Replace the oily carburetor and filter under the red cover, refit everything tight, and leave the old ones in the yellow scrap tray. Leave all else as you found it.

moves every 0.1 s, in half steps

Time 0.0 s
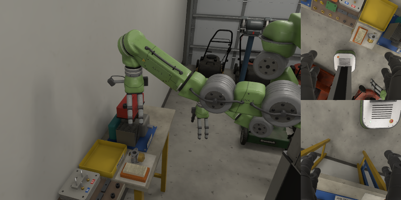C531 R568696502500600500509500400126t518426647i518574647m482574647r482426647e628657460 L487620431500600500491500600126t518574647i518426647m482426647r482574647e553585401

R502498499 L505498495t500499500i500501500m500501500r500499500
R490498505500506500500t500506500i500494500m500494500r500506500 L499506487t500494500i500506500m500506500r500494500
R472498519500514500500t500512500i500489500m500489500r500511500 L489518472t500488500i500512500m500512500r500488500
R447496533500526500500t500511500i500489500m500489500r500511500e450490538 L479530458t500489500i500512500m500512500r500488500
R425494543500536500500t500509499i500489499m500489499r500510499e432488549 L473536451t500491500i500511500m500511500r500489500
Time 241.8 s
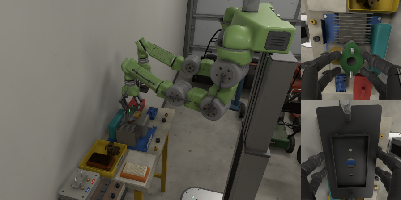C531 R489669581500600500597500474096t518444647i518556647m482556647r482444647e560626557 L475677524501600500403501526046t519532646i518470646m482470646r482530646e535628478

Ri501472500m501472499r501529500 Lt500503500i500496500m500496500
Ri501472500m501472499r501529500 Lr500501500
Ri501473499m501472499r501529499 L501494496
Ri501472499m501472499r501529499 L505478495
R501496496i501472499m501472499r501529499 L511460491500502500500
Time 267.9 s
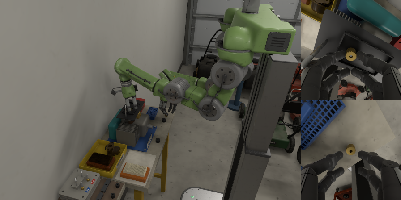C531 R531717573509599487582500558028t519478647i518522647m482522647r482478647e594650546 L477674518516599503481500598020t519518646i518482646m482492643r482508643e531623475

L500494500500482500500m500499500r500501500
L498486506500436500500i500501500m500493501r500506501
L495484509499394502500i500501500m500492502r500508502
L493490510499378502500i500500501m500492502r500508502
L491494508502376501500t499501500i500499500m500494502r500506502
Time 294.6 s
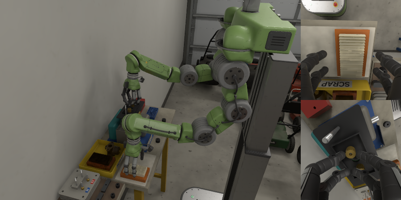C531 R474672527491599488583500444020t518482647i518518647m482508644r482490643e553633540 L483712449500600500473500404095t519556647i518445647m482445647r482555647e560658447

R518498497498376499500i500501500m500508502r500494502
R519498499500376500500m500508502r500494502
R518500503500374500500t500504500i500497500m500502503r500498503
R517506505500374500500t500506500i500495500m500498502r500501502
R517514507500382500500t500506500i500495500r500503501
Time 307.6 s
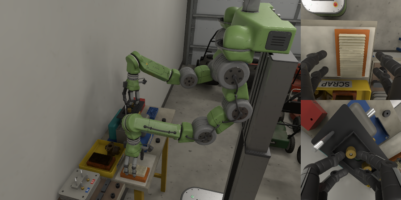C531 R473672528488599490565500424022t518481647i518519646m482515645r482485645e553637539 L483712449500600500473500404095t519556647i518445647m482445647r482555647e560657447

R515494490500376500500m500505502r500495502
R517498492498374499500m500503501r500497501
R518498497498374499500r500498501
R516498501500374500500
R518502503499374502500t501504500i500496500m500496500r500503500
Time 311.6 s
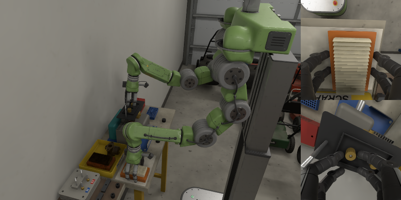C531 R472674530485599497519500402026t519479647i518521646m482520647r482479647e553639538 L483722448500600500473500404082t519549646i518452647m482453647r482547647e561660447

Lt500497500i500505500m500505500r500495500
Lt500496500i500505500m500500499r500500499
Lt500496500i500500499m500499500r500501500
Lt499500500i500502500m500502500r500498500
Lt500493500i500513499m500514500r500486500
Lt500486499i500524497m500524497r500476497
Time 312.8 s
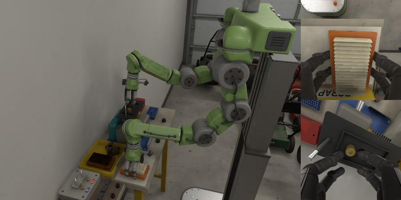C531 R472669530485599497519500402026t519479647i518521646m482520647r482479647e552637538 L483717450500600500470500405072t518545647i518457646m482457647r482545647e560659448

R505434504500498500500t500496500i500504500m500505500r500496500 L485408546500528500500
R508434509500496500500t500490500i500510500m500510500r500490500 L483402551500530500500
R516444523501486498500t500485500i500515500m500515500r500485500 L483402553500532500500
R533466551501470496500t500483500i500518500m500517500r500483500 L485400554501532498500
R547488574502454494500t500482500i500518500m500518500r500482500 L486400554501532498500
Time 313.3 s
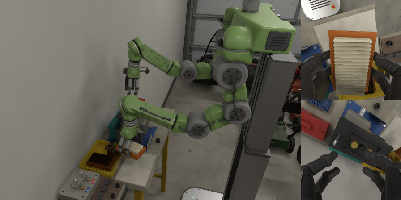C531 R474655533486599497526500403049t519467647i518532647m482532647r482468647e553627540 L478695461499600500448500414072t518545647i518457646m482457647r482545647e552649451

R556502587502446492500i500513500m500514500 L489400553500532500500
R556514587504446493500i500508500 L489398553500532500500
R553538578504450493500 L489400553500532500500
R546562565506456493500 L489400553500532500500
R538580555505462495500 L491402554500532500500
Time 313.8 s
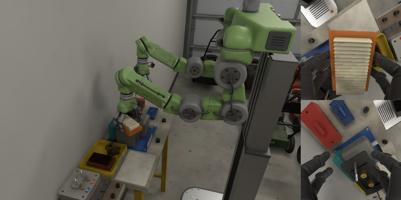C531 R488662556494600495568500427080t519452647i518548647m482548647r482453647e563627548 L474667476500600500424500435072t518545647i518457646m482457647r482545647e544631456

R532590549505468497500 L491412560500536500500
R530592546505470497500 L493440577500544500500
R533592545505472497500 L496468593500554500500
R533594545504472499500 L500488600502560501500
R530592546504472499500 L504496601502560501500
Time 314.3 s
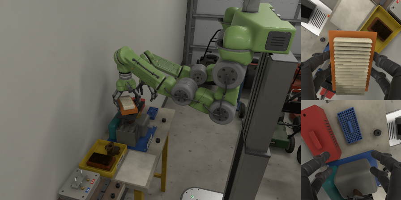C531 R496686568498600497586500448080t519452647i518548647m482548647r482453647e571638550 L472654497500600500404500472072t518545647i518457646m482457647r482545647e538618466

R533592545504470499500 L510500605502562501500
R532588542505470497500 L511502599502560501500
R530586540505472497500 L511508584502554501500
R526574534502476499500 L511516563502540501500
R517558521502486501500 L509526540502524501500
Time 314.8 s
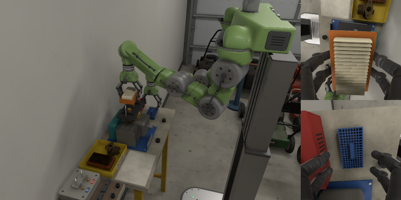C531 R503709579501600499596499472080t519452647i518548647m482548647r482453647e575647552 L474655521500600500402501520072t518545647i518457646m482457647r482545647e534616477

R508536509502494501500 L505532518501510502500
R504516501 L503538505
L502542499
Re498502501 L503542497e501522498
L503540497
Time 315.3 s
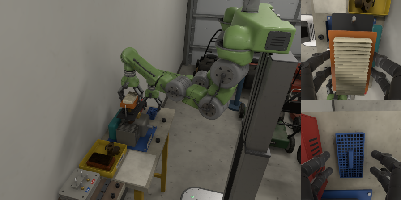C531 R504714581500600500597500474080t519452647i518548647m482548647r482453647e576648552 L475665524500600500403500525072t518545647i518457646m482457647r482545647e534622478

L502538499
L501530498
hold
hold
L503498497
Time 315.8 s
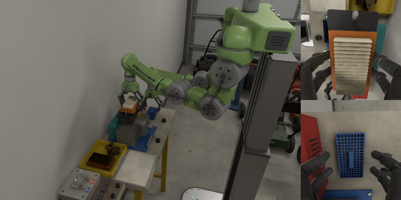C531 R504714581500600500597500474080t519452647i518548647m482548647r482453647e576649552 L474671524500600500403500525072t518545647i518457646m482457647r482545647e535626478

hold
hold
hold
R501498496
L501498496
R501498496
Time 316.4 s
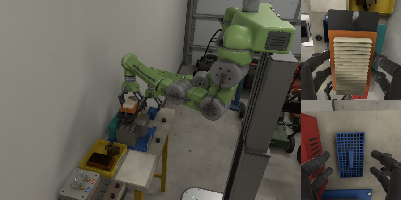C531 R504714581500600500597500474080t519452647i518548647m482548647r482453647e576649552 L474672524499600500403499525072t518545647i518457646m482457647r482545647e535626478

hold
hold
hold
L502502499
L502506499501500498500
L502508499i499526496m499526496r499472496
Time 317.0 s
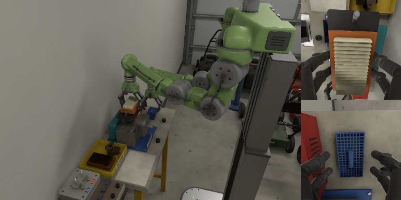C531 R504714580500600500597500474080t519452647i518548647m482548647r482453647e576649552 L475673524500600500403500525072t518545647i518457646m482457647r482545647e535626478

L501508496
L503506497
L502506499
L502508499
L502508499i499526496m499526496r499472496
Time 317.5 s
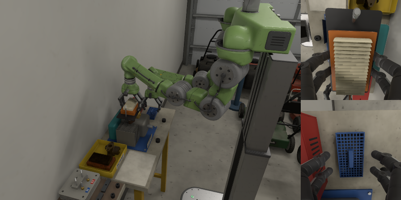C531 R504714580500600500597500474080t519452647i518548647m482548647r482453647e576649552 L475675524500600500403500525072t518545647i518457646m482457647r482545647e535628478

Li499526496m499526496r499472496
Li499526496m499526496r499472496
Li499526496m499526496r499472496
Li499526496m499526496r499472496
Li499526496m499526496r499472496
R501508498 Li499526496m499526496r499472496
R501518498499500502500 Li499526496m499526496r499472496
R503526497 Li499526496m499526496r499472496
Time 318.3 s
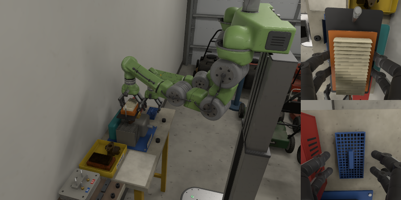C531 R504715580500600500597499474080t519452647i518548647m482548647r482453647e576649552 L475675524500600500403500525072t518545647i518457646m482457647r482545647e535628478

R502526499 Li499526496m499526495r499472495
R502526499 Li499526496m499526495r499472495
R501522498t500502500i500499500m500499500 Li499526496m499526496r499472496
R501514498t500506500i500495500m500496500r500504500 Li499526496m499526496r499472496
Li499526496m499526496r499472496
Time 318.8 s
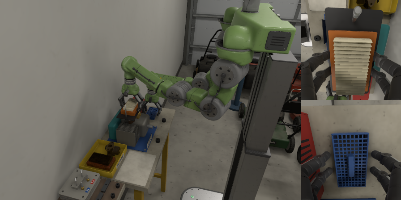C531 R504722580500600500597500474076t519454647i518547647m482547647r482453647e576651552 L475675524500600500403500525072t518545647i518457646m482457647r482545647e535628478

Ri500495500m500496500 Li498526496m498526496r498472496
Rt500504500i500495500m500495500r500504500 Li498526496m498526496r498472496
Rt500504500i500495500r500504500 Lt501482498i498526496m498526495r498472495
Rt500505500i500495500m500495500r500505500 Li498526496m498526495r498472495
Rt500505500i500495500m500495500r500505500 Li498526496m498526496r498472496
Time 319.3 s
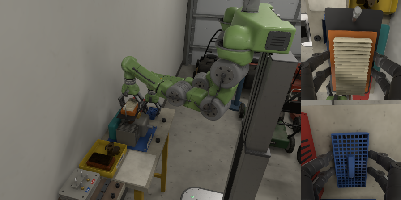C531 R504722580500600500597500474063t519461647i518540647m482541647r482460647e576651552 L475675524500600500403500525072t519545647i518457646m482457646r482545646e535628478

Rt499500500i500499500m500495500r500505500 Li498526496m498526496r498472496
Rt500499500m500500499r500505500 Li498526496m498526496r498472495
Rt500505499i500493499m500493499r500506499 Li498526496m498526495r498472495
Rt500512498i500484497m500485497r500515497 Li498526496m498526495r498472495
Rt500516497i500477495m500477496r500522495 Li498526496m498526496r498472496
Li498526496m498526496r499472495
Li499526496m499526496r499472495
Ri500479496m500479496 Lt500485499i499522498m499522497r499476497
Lt500494500i499509500m499509500r499490500
Lt500501500i500499500m500499500r500501500
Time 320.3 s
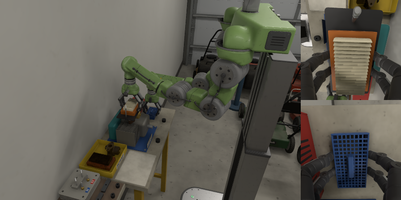C531 R504722580500600500597500474059t518463646i518538646m482538646r482463647e576651552 L475675524500600500403500525073t519545647i518456647m482456647r482545647e535628478

R501482498 Lt500501500r500501500
R499460496 Lt500502500i500499500m500499500r500501500
R495438490 Lt500502500i500498500m500498500r500502500
R490426485 L503496497t500504500i500495500m500495500r500504500
R481412478 L501482496t500508500i500490500m500490500r500509500
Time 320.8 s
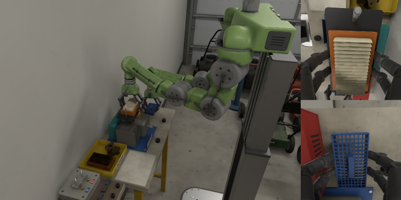C531 R502711579499600500597501474059t518463646i518538646m482538646r482463647e576648552 L475675524500600500403500525080t519549647i518453647m482453647r482548647e535628478

R475400472 L501462498r500507500
R471394469 L502442499
R471394469 L505434497500502500500m500498500
R471392469 L523440500500514500500t499500500
R474392468 L545452504500528500500
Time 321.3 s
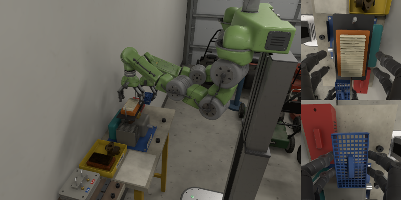C531 R495685572499600500597501474059t518463646i518538646m482538646r482463647e569637551 L476662524500600501404500528095t519556647i518445647m482444647r482555647e535620478

R476390466 L570468503500542500500
R479392465 L585482500500554500500t500497500i500501500m500501500r500499500
R477392464e478456498 L590498490498560499500t500492500i500507500m500507500r500493500e557508475
R476394462500502500500 L586512483498560499500t500488500i500512500m500511500r500488500e551532473
R465414446e461424485 L575538478499556498500i500512500m500511500r500488500e546560471
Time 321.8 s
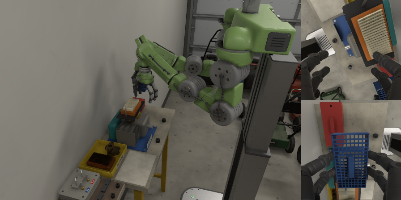C531 R489658563499600500596501474058t519463646i518538646m482538646r482463647e560622550 L496659523499600500427499568082t518548647i518451647m482450647r482549647e549621472

R458438428e461430476 L565562477501548498500t500494500i500512500m500511500r500488500e542568468
R456472408 L555588474499540498500t500497500i500512500m500512500r500488500
R456488398 L547596474501534498500t500496500i500512500m500512500r500488500
R462502393e464496458 L539598472500530500500t500494500i500512500m500512500r500488500e521542479
R470512394 L537600471500528500500t500490500i500506500m500511500r500495500
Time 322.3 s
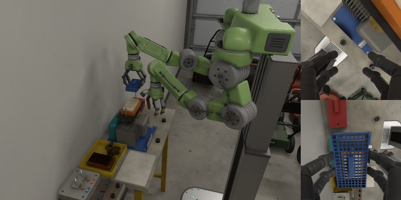C531 R477649540500600500596500473058t519463646i518538646m482538646r482463647e551612541 L509680517501600500455500589055t518540647i518468647m482467647r482531647e560638463

R481534407 L537600471500528500500t500488500i500505500m500505500r500495500
R489556428499502502500 L537600471502528501500i500501500r500499500
R496562457e497538482 L527588479502522501500t500497499i500510498m500508498r500490498
R499552481 L518576487500514500500t500499500i500502500m500502500r500499500
R501532496 L510570495t500497499i500503499m500504499r500497499
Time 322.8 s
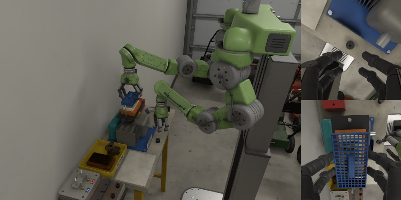C531 R474661524500600501596500472058t519463646i518538646m482538646r482463647e548619534 L516704511501600500475500597036t518529646i518477646m482476646r482524646e568649455

L507568498500502500500t500490498i500510497m500510497r500490497
L504558499t500497500i500499500m500499500r500501500
L504548499i500497501r500503501
R504498499 L502528499
L502512499m500497501
